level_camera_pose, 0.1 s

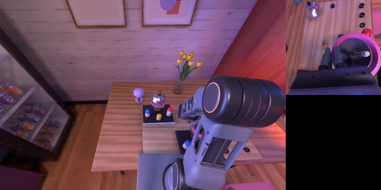R 351 589 343, 70 69 18, 22 2 -97, 11. Base. Camera 776, 0 73 68, 100 0 0
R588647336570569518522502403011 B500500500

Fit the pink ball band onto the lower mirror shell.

R588649336570569518522503403000
